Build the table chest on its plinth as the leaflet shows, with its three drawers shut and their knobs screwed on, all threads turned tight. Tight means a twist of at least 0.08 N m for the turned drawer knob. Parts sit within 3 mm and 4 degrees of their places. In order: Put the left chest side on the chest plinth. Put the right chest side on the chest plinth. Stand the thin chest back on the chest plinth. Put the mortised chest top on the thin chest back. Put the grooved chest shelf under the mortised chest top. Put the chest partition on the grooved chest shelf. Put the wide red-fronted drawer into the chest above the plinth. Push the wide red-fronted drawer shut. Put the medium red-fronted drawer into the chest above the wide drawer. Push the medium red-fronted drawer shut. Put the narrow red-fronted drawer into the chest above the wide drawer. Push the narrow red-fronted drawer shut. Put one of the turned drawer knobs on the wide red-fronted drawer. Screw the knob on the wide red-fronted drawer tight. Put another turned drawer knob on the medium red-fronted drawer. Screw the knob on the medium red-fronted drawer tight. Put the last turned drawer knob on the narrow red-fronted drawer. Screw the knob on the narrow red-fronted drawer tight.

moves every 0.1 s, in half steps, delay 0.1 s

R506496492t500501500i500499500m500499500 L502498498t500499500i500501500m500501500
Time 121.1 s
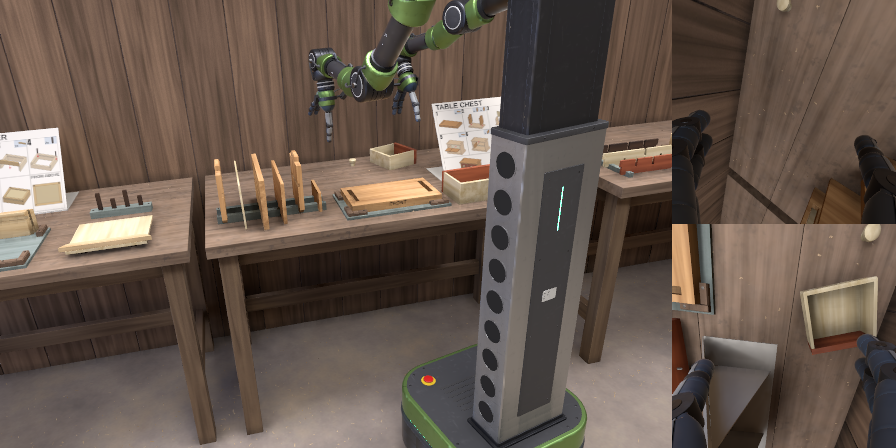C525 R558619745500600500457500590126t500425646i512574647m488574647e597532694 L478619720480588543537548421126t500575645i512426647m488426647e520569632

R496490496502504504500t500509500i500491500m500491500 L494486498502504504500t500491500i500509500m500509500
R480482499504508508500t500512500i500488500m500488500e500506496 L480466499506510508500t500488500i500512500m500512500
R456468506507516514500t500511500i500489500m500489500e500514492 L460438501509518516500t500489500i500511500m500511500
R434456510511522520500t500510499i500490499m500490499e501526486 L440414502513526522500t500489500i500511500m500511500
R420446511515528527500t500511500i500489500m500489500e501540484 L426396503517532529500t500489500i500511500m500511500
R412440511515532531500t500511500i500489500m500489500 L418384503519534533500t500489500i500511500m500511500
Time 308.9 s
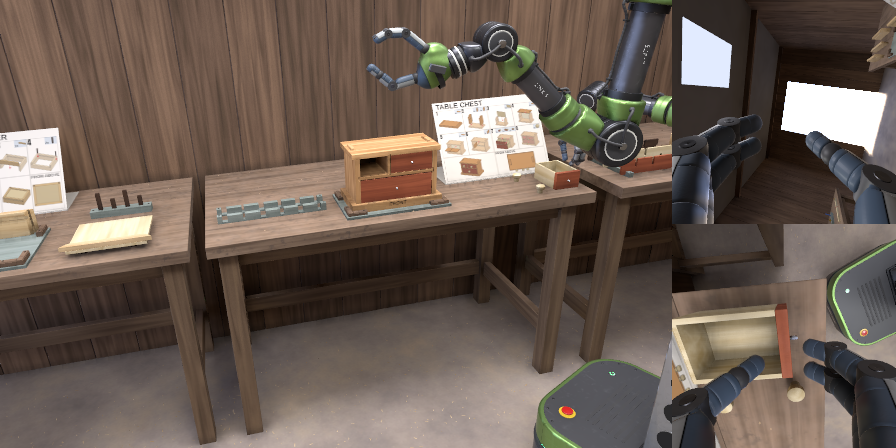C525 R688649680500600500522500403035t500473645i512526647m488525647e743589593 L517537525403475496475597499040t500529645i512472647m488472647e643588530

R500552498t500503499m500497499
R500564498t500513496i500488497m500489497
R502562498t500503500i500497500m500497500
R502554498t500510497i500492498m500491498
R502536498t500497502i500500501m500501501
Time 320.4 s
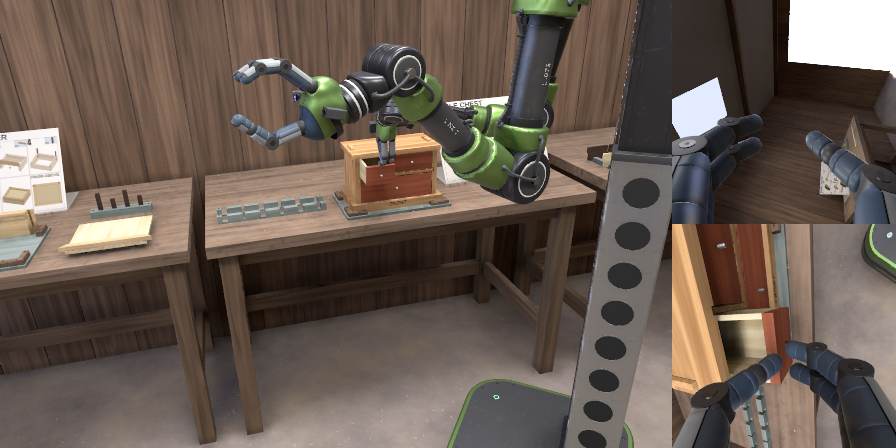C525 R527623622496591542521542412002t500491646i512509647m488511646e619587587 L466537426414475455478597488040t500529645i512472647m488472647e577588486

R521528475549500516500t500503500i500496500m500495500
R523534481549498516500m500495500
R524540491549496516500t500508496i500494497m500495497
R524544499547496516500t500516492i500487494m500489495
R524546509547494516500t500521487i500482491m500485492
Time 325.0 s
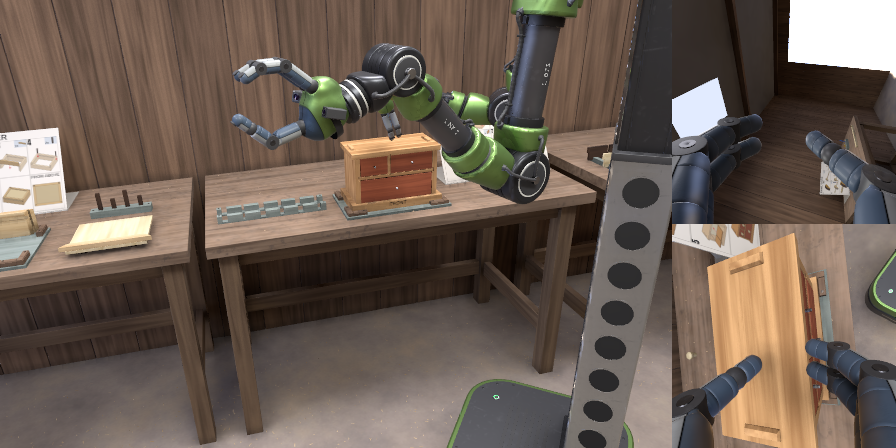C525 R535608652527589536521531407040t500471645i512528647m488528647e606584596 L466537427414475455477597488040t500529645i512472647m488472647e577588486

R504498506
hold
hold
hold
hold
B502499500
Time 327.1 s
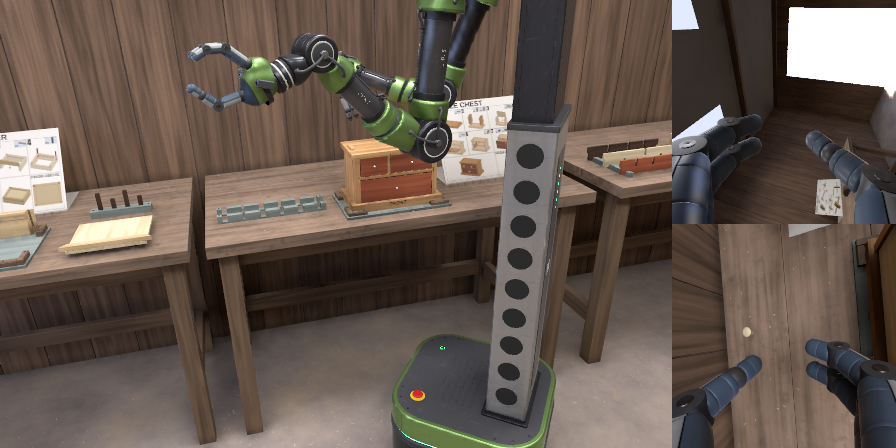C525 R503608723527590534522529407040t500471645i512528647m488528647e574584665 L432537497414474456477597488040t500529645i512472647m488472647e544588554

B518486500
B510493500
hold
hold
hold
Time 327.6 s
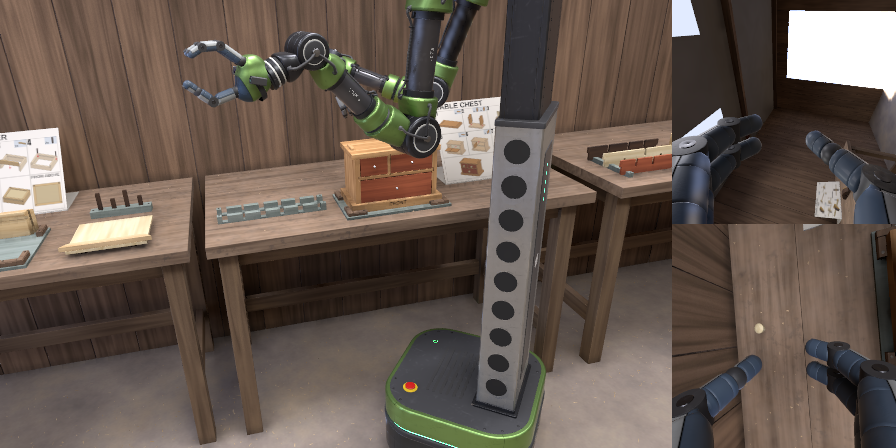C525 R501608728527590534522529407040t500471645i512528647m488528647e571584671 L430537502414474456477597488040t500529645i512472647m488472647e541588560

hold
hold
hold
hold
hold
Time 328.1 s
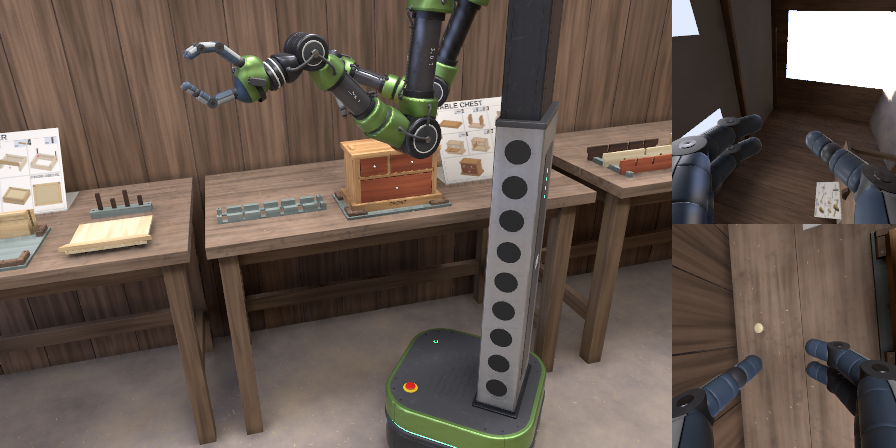C525 R501608728527590534522529407040t500471645i512528647m488528647e571584671 L429537503414475456477597488040t500529645i512472647m488472647e541588560

hold
hold
hold
hold
R503518516496500504500
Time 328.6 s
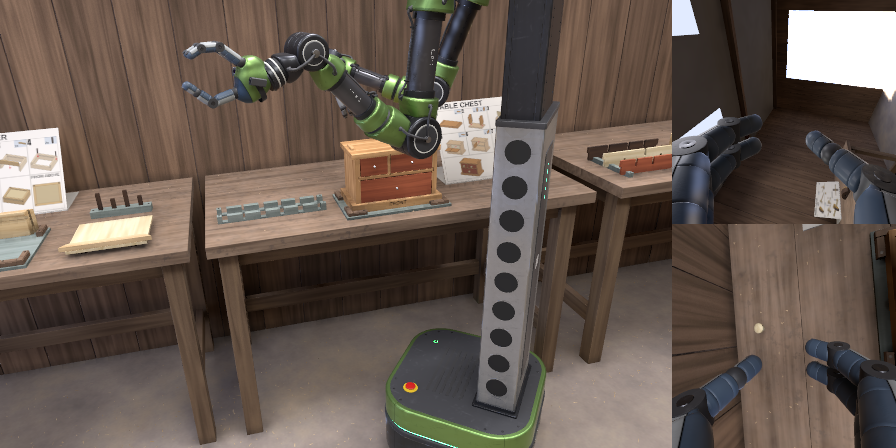C525 R501608728527590534522529407040t500471645i512528647m488528647e571584671 L429537502414475456477597488040t500529645i512472647m488472647e541588560

R507536532492500506500
R512564556486498509500
R513584577482498513500
R515600589479498517500
R517608595477498519500
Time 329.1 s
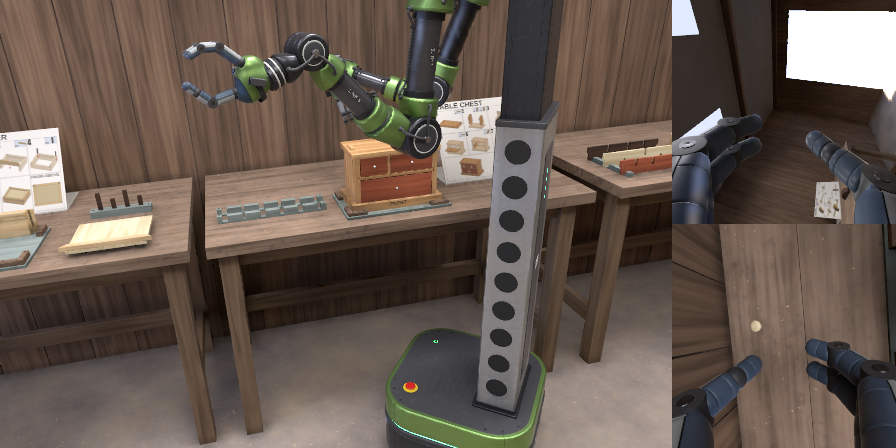C525 R502619738522594526521522405040t500471645i512528647m488528647e573584674 L429537502414475456477597488040t500529645i512472647m488472647e541588560

R517612597477496519500
R516612599477496519500
R516612599477496519500
R516612599477498519500
R517610595479498519500
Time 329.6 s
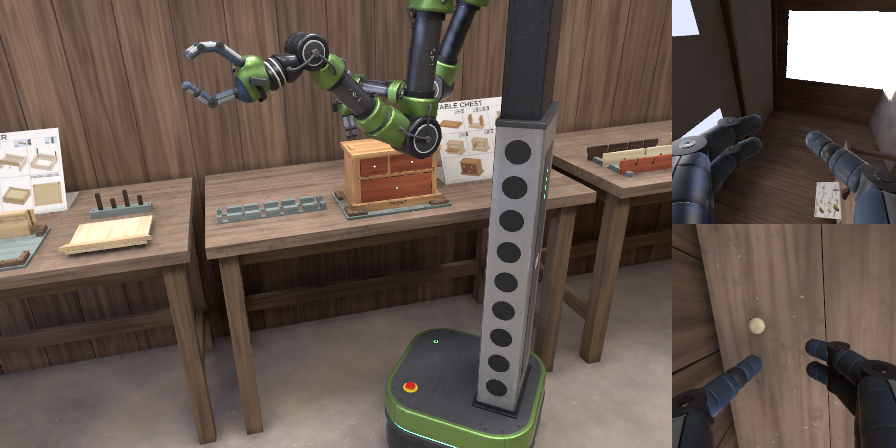C525 R504641756510599512521509403040t500471645i512528647m488528647e573582683 L429537502414475456477597488040t500529645i512472647m488472647e541588560

R515604591479498519500
R513586577483498515500
R510566558488498514500
R507540536
hold
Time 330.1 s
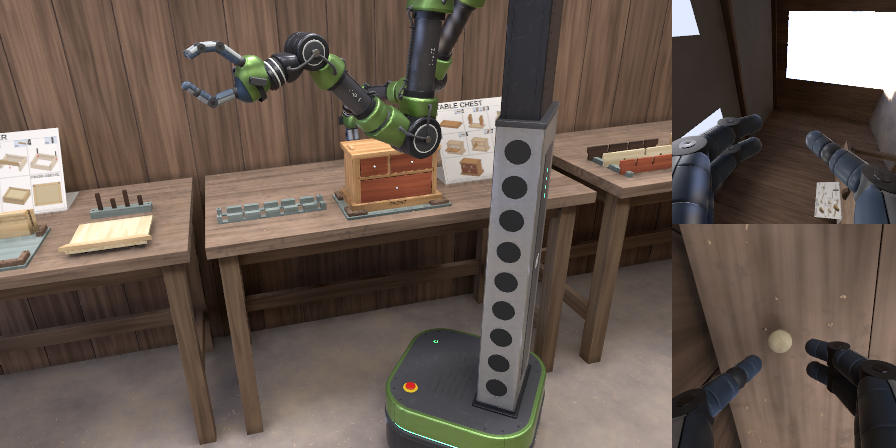C525 R506657770501600500522500402040t500471645i512528647m488528647e569578694 L429537503414475456477597488040t500529645i512472647m488472647e541588560

hold
hold
hold
hold
R502520500
R502540498t500503500i500497500m500497500
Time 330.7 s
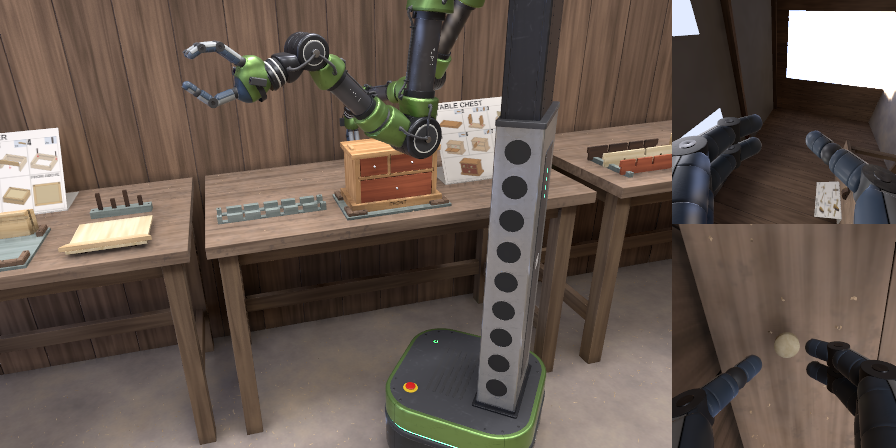C525 R506658771500600500522500402040t500471645i512528647m488528647e568577695 L429537502414475456477597488040t500529645i512472647m488472647e541588560

R502554498i500497499m500497499
R502554498i500496500m500497500
R502540500t500505500i500495500m500495500
hold
R502510498t500505500i500495500m500495500
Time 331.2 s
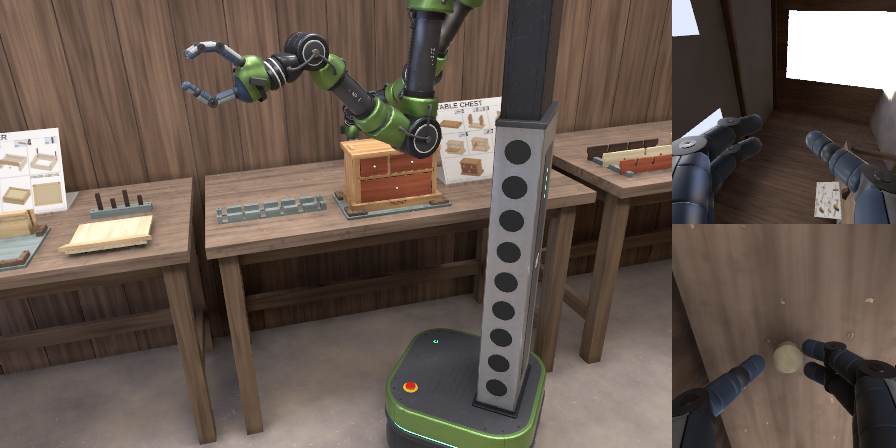C525 R506667771500600500522500403031t500475645i512523647m488524647e565574698 L429537503414475456477597488040t500529645i512472647m488472647e541588560

Rt500505500i500495500m500495500
Rt500505500i500495500m500495500
Rt500499500i500495500m500495500
Rt500503499i500498499m500498499
Rt500508497i500495498m500495498
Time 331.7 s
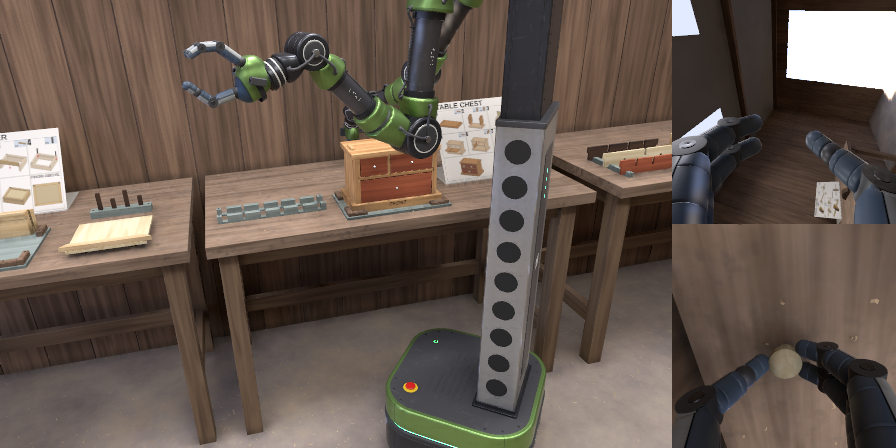C525 R506668771500600500522500403024t500478646i512518647m488519647e565574698 L429537502414474456477597488040t500529645i512472647m488472647e541588560

Rt500514495i500493497m500493497
R502498500i500492497m500492497
R502494500i500491497m500491497
R502474498
R498448494
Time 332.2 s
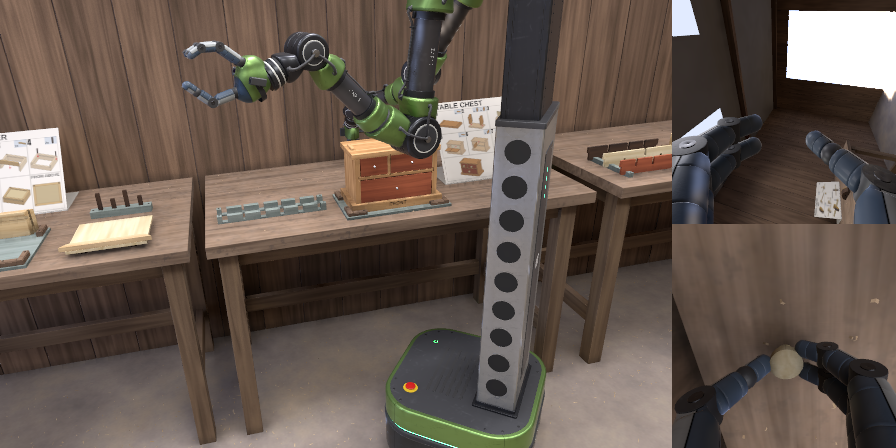C525 R506668771500600500522500403021t500481645i512518647m488519646e565575698 L429537503414475456477597488040t500529645i512472647m488472647e541588560

R491418474508498502500
R482396451518496505500
R473386427526494509500
R467382411532492509500
R464382401536490511500
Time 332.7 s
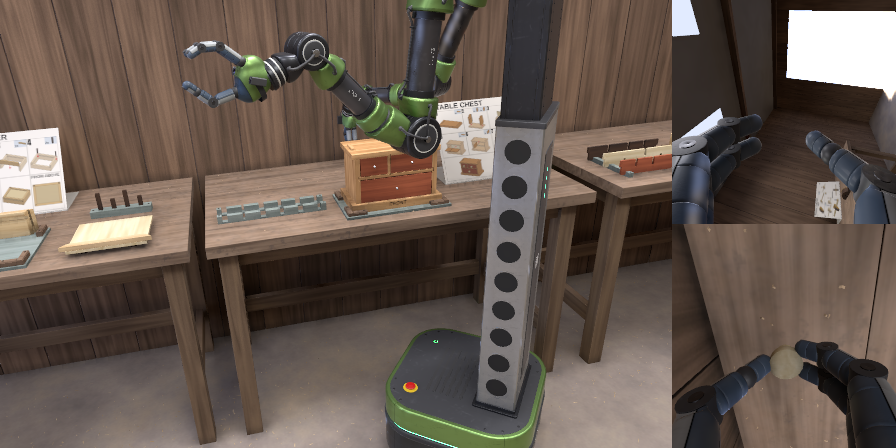C525 R502650762496599511524512404021t500481645i512518647m488519646e574582685 L429537503414474456477597488040t500529645i512472647m488472647e541588560

R462384399536490511500
R460386398538490511500
R460386398536492511500
R460386398538492511500
R460386398536492511500
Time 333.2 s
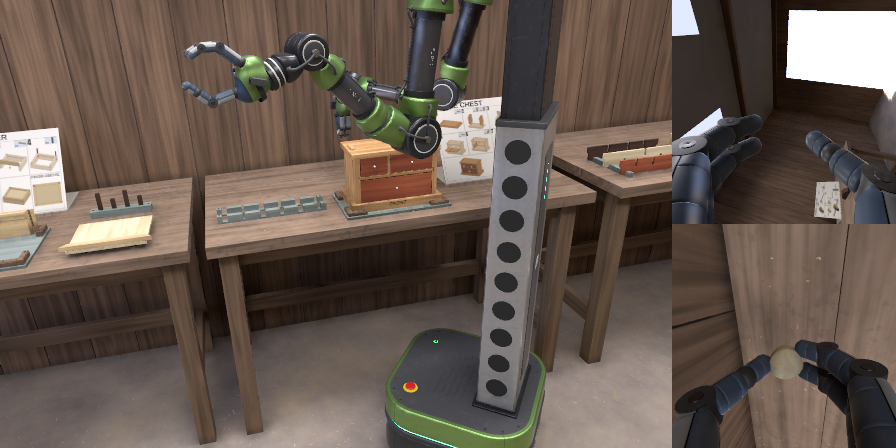C525 R494628744488593534528536411021t500481645i512518647m488519646e583587671 L429537502414475456477597488040t500529645i512472647m488472647e541588560

R462390401536490511500
R463396407534490511500
R469412421530492509500
R476432439524494507500
R485456461
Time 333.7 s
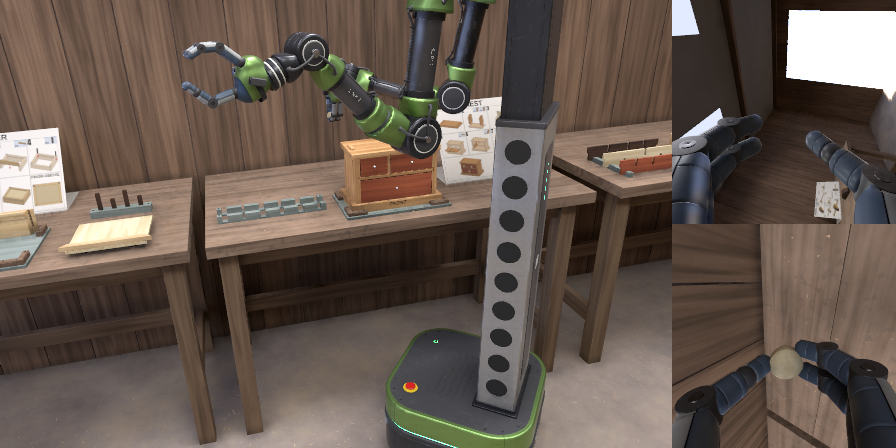C525 R487609728480583552530556423021t500481645i512518647m488519646e586588666 L429537502414475456477597488040t500529645i512472647m488472647e541588560

hold
R498490494502500502500
hold
R502498500
hold
Rt500510497i500490497m500490497
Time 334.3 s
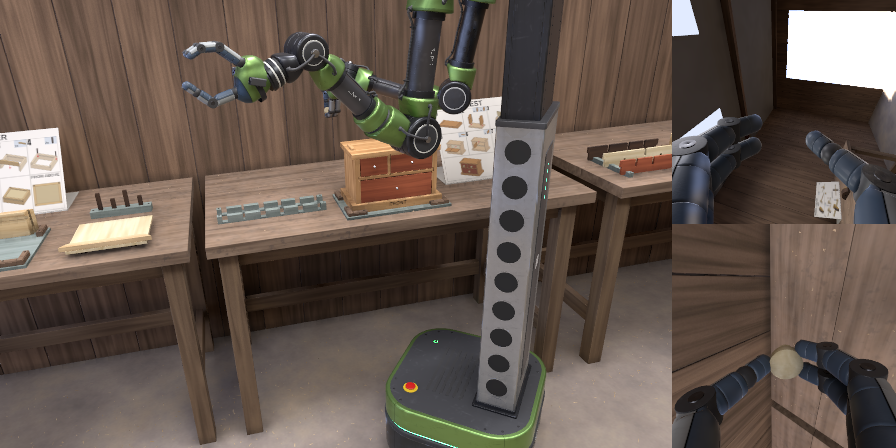C525 R485606725479581555530559425021t500481645i512518647m488519646e586588665 L429537502414475456477597488040t500529645i512472647m488472647e541588560

B497503500
B491508500
B484514500
B477520500
B471526499
B465531499
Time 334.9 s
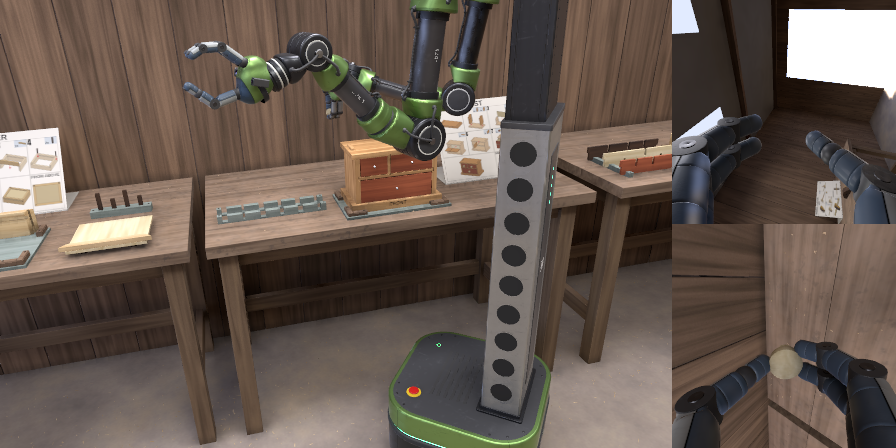C525 R489607717479581554530558425021t500480645i512518646m488519646e591588654 L433537494414474456477597488040t500529645i512472647m488472647e545588549

B461536499
B456540500
B453543499
B450545499
B447547499
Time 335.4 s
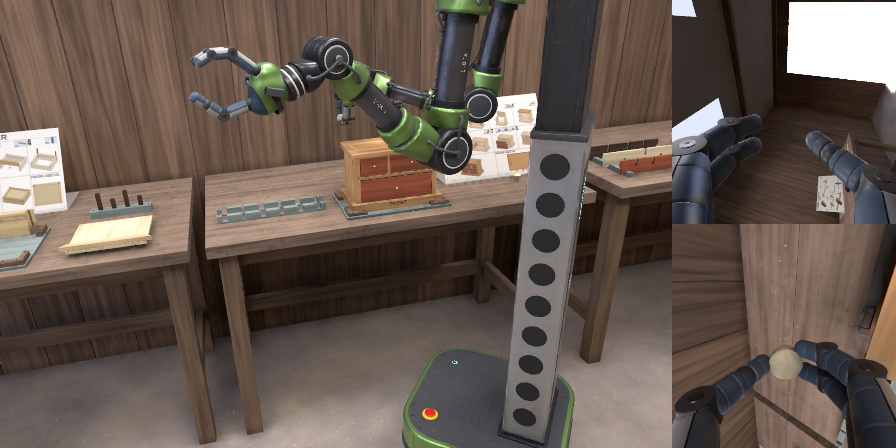C525 R500606689479581555530559425021t500480645i512518646m488519646e601588625 L443537466414475456477597488040t500529645i512472647m488472647e556588520

B445549500
B445550499
B446549499
B447548499
B449546500
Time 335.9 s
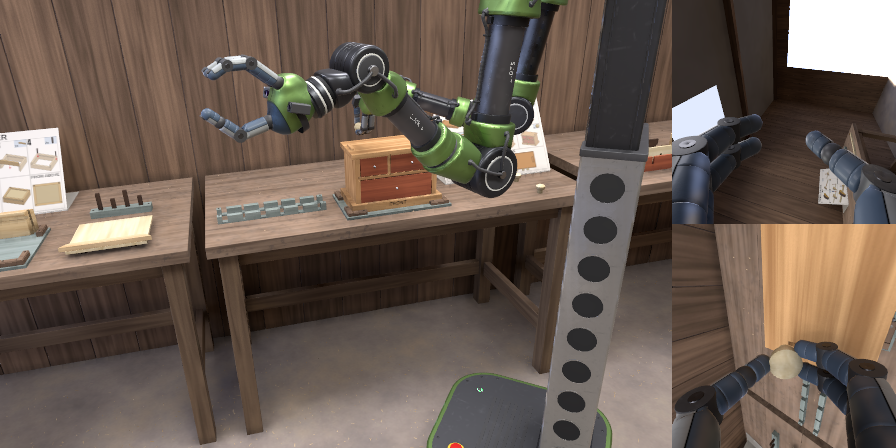C525 R513606653479581555529559425021t500480645i512518646m488519646e615588589 L456537430414475456477597489040t500529645i512472647m488472647e569588485

B452544499
B455540499
B460536499
B465532500
B470527500
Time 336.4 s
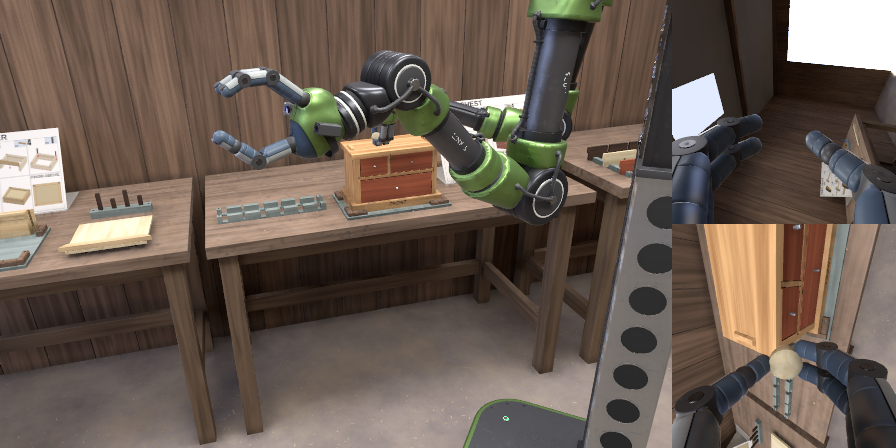C525 R524606623479581555529559425021t500480645i512518646m488519646e625588561 L466537401414475457477597489040t500529645i512472647m488472647e579588456

B476521500
B483515500
B489510500
hold
hold
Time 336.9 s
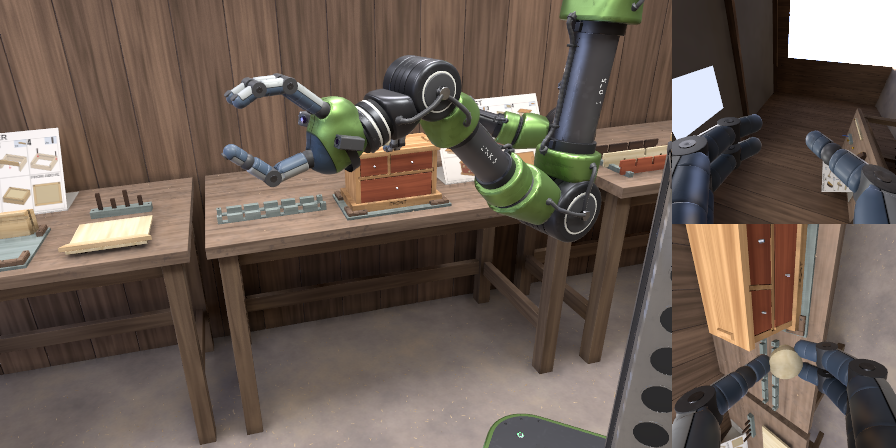C525 R529606611479581555529559425021t500480645i512518646m488519646e629588551 L471537389414475457477597489040t500529645i512472647m488472647e583588446

hold
hold
hold
hold
hold
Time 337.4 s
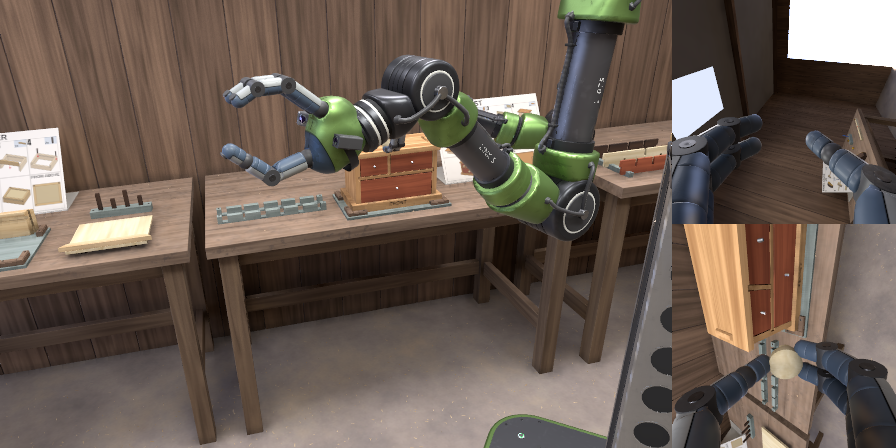C525 R529606612479581555529559424021t500480645i512518646m488519646e629588551 L470537390414475457477597489040t500529645i512472647m488472647e583588446

hold
hold
R502500502
R502502500 L504500502
R504508500e500510500 L504508500e500510500
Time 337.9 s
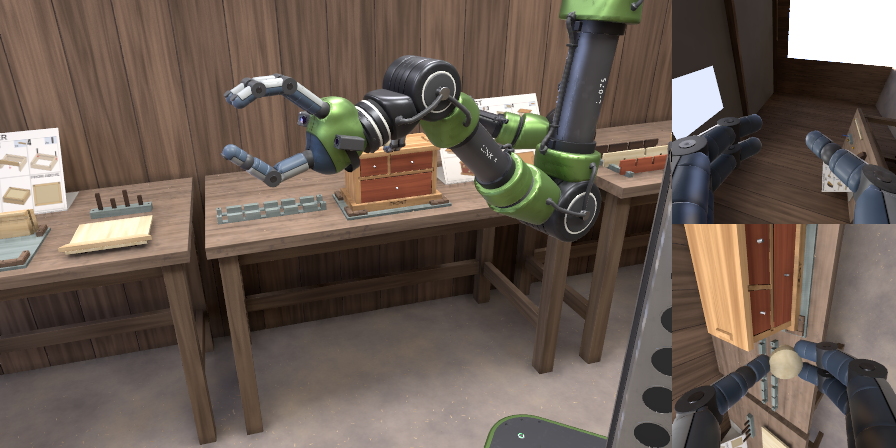C525 R529606612479581555529559424021t500480645i512518646m488519646e629588551 L471537389414475457477597489040t500529645i512472647m488472647e583588446

R504520500e500522500 L504518498e500522500
R504532500e498536500 L504532498e498536500
R502544500e498546500 L504544500e498548500
R502556500e500554500 L502556502e502554502
R502568500e500558500 L502568502e508558504
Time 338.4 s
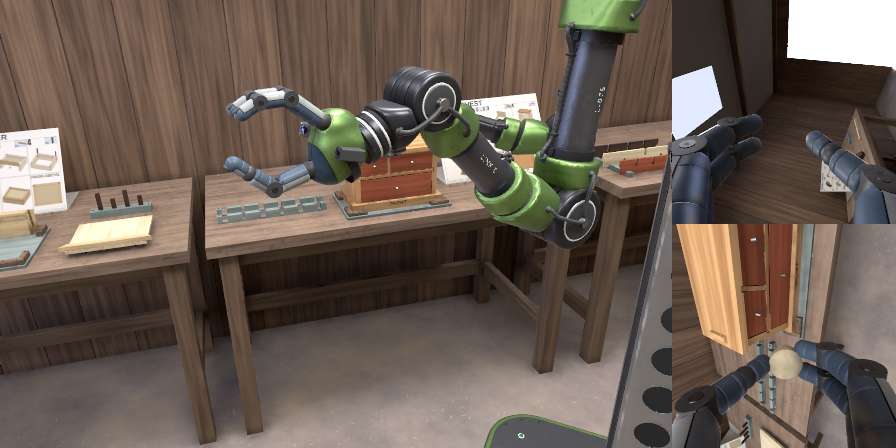C525 R529612611479581555529559424021t500480645i512518646m488519646e629594551 L471542389414475457477597489040t500529645i512472647m488472647e583595446

R502568500e500558500 L502566500e506560502
R504566500e500560500 L504566500e506560502
R502562500e500560500 L504560500e502560500
R502560500e500560500 L504560500e500560500
R502558500e498560500 L504556500e498560500
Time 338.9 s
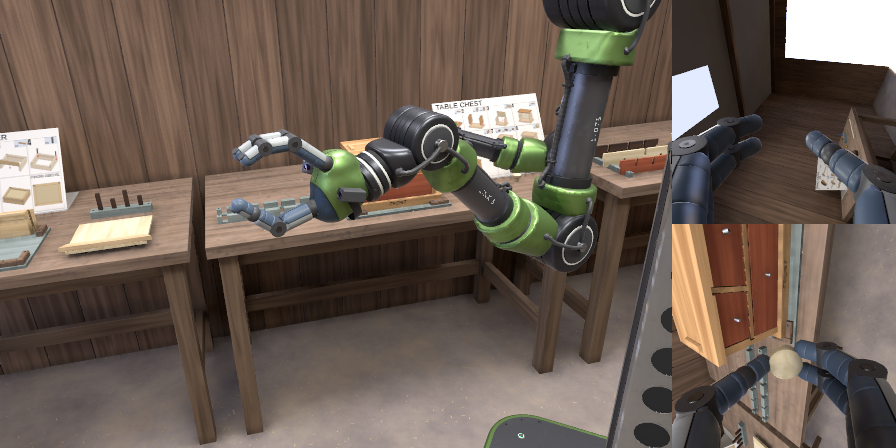C525 R529624611479581555529559424021t500480645i512518646m488519646e629605551 L471555389414474457477597489040t500529645i512472647m488472647e584606447

R502558500e498560500 L502556500e498560500
R502558500e500560500 L502558500e500560500
R502556500e500560500 L502556500e498560500
R504558502e500560500 L504558500e500560500
R504556502e498560500 L504556500e498560500
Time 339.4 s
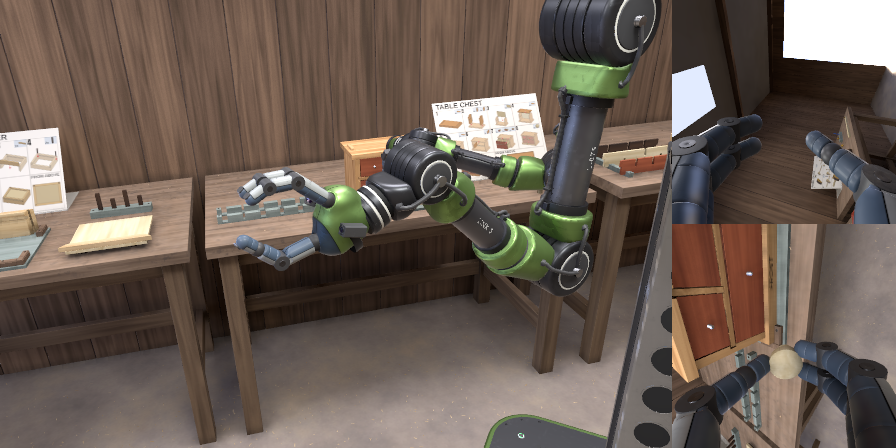C525 R529636611479581555529559425021t500480645i512518646m488519646e629617551 L471566389414475457477597489040t500529645i512472647m488472647e584617447

R504558502e498560500 L504558500e500560500
R502558500e498560500 L504558500e500560500
R502560500e498560500 L502558500e500560500
R502558500e498560500 L502558500e498560500
R502558500e498560500 L502558500e498560500
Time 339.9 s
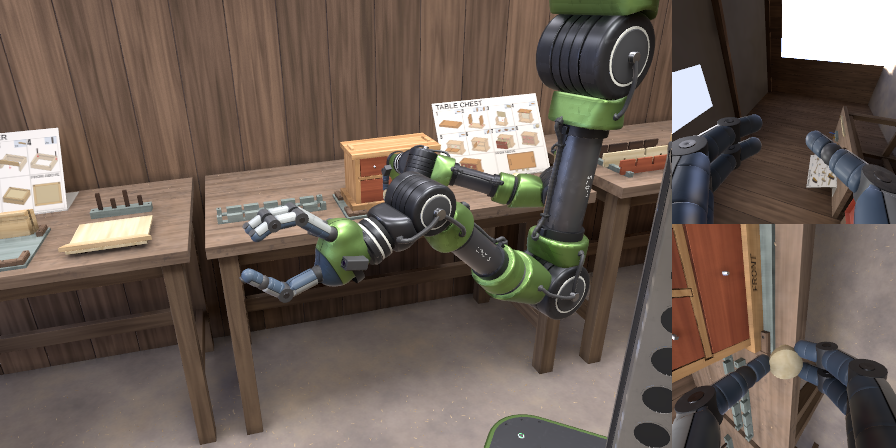C525 R529647612479581555529559424021t500480645i512518646m488519646e629628551 L471578389414475457477597489040t500529645i512472647m488472647e584629447

R502558500e498560500 L502558500e500560500
R502558500e498560500 L504556500e498560500
R502558500e498560500 L504556500e500560500
R502558500e500560500 L504556500e500560500
R502554500e498560500 L502552500e496558498
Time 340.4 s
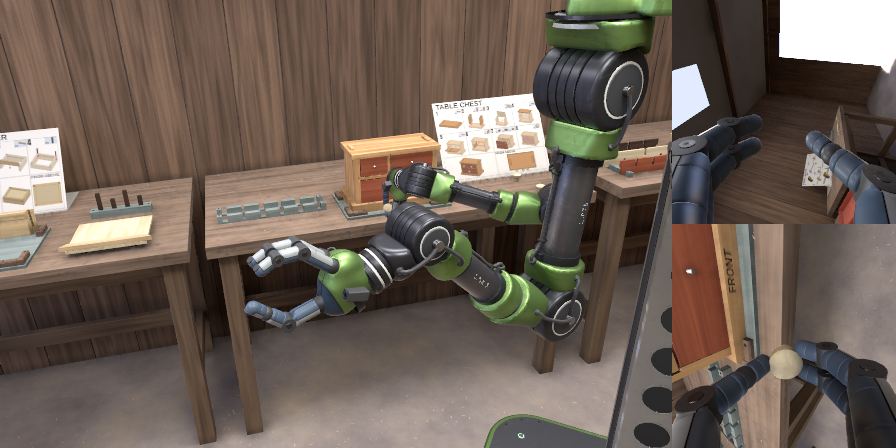C525 R529658612479581555529559424021t500480645i512518646m488519646e629639551 L471589389414475457477597489040t500529645i512472647m488472647e584640447

R502546500e498558500 L502544500e492558496
R502534500e498546500 L502532502e492546496
Re498530500 L502520502e494530498
hold
L504502500
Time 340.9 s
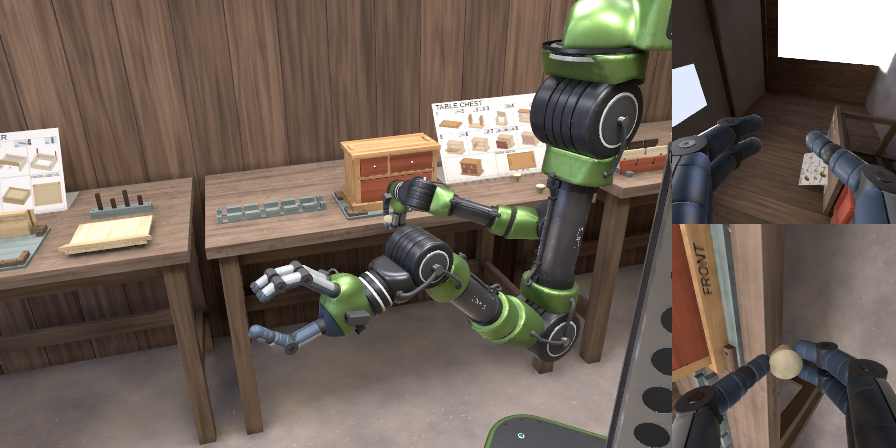C525 R529666612479581555529559425021t500480645i512518646m488519646e629647551 L471596389414475457477597489040t500529645i512472647m488472647e582648446

L504500500
hold
hold
R506498506508498498500
R510496510516496495500
R515492517526494491500
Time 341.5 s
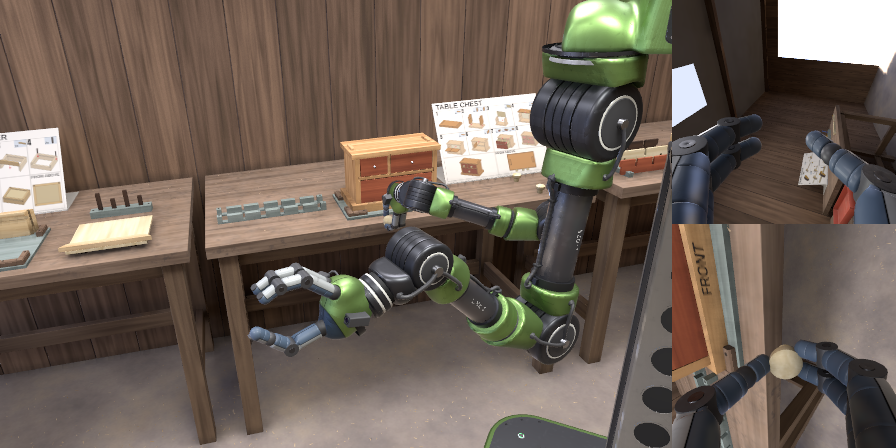C525 R529666612480580557530561426021t500480645i512518646m488519646e629648551 L471597389414475457477597489040t500529645i512472647m488472647e582648446

R519490523534494489500
R521488527542492488500
R523488531545492486500
R523488531547490486500
R523486531547490484500
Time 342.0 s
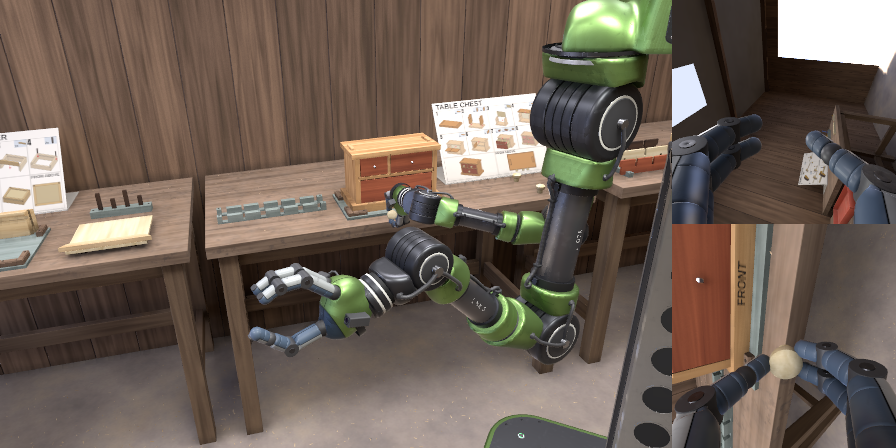C525 R533663618483564575539574445021t500480645i512518646m488519646e634648550 L471597389414475457477597489040t500529645i512472647m488472647e583648446

R523488531549490484500
R523486531549490484500
R525488533549490486500
R525488533549490486500
R525488533547490486500
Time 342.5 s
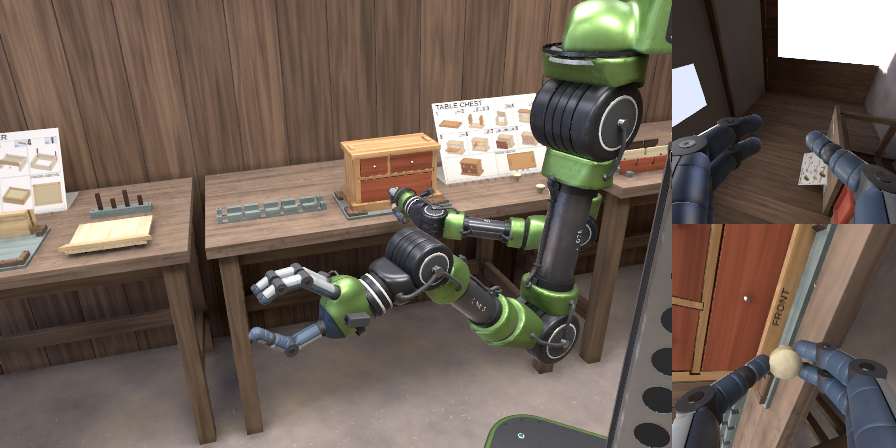C525 R537660624483540590550582473021t500480645i512518646m488519646e639649549 L471597389414475457477597489040t500529645i512472647m488472647e583648446

R525488533547492486500
R525488531547492484500
R523488533549490484500
R521488537547490486500
R519492541543490486500
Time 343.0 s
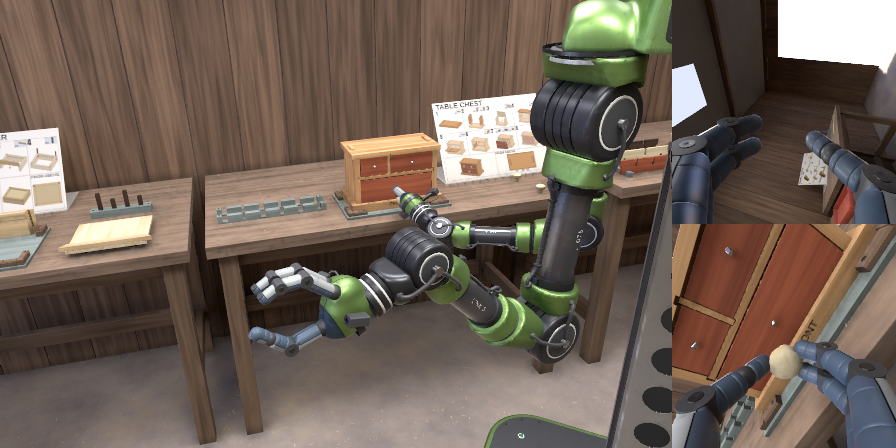C525 R541657631480512597559581502021t500480645i512518646m488519646e643649548 L471597389414475457477597489040t500529645i512472647m488472647e583648446

R510494546530494489500t500509497i500490496m500490496
R502496548
R497498538
R497498522
hold
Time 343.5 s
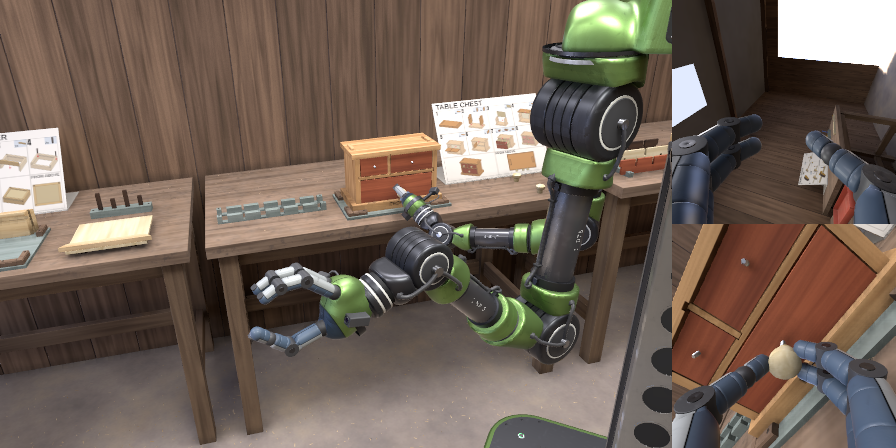C525 R542656639478500598563576514021t500480645i512517646m488518646e640649549 L471597389414475457477597489040t500529645i512472647m488472647e583648446

R502498502
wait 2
R502500502
R500498508500498500500
R500498512
R499498514
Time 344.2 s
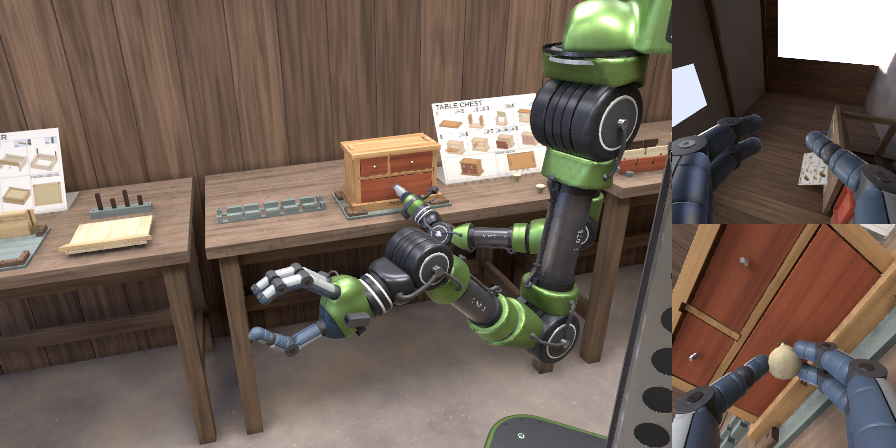C525 R541656640477500597563576514021t500480645i512517646m488518646e640649550 L471597389414475457477597489040t500529645i512472647m488472647e583648446

R499498514
R499498514
R499498514
R498498514
R498498514
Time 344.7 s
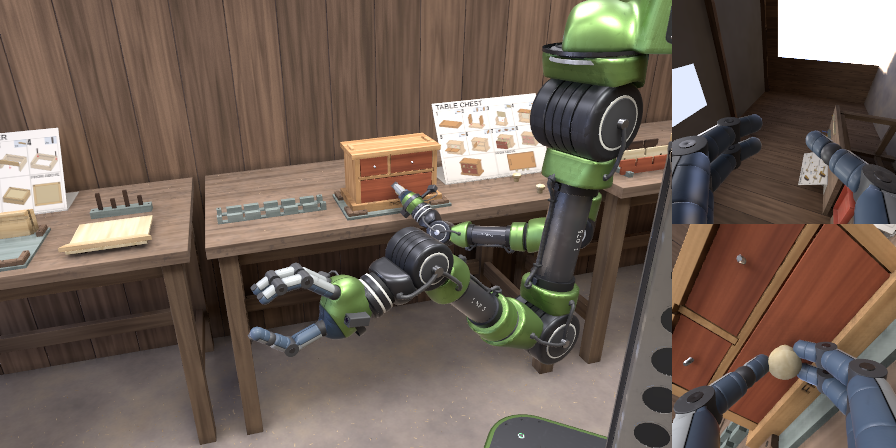C525 R541656642477500597563576515021t500480645i512517646m488518646e639649550 L471597389414475457477597489040t500529645i512472647m488472647e583648446

R498498514
R500498512
hold
hold
R502498500
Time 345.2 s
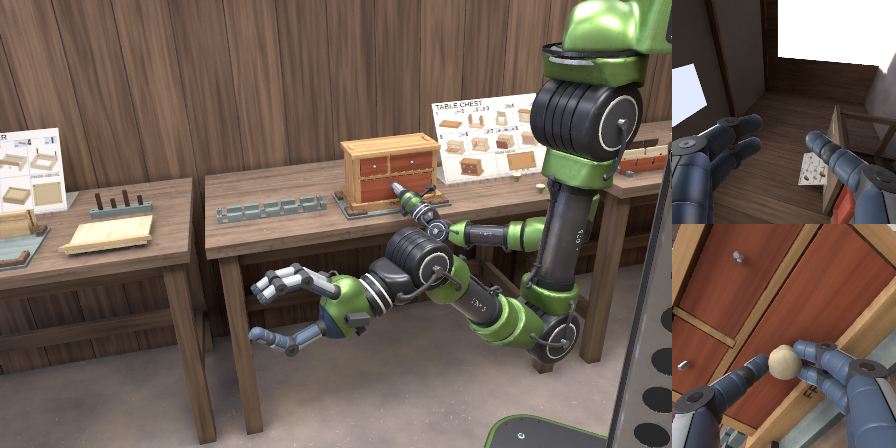C525 R541656644477500597563576515021t500480645i512517646m488518646e638649551 L471597389414475457477597489040t500529645i512472647m488472647e583648446

hold
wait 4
R502498500498500514500
R502498498495500532500
R502498498486500568500
R502498500478500599500
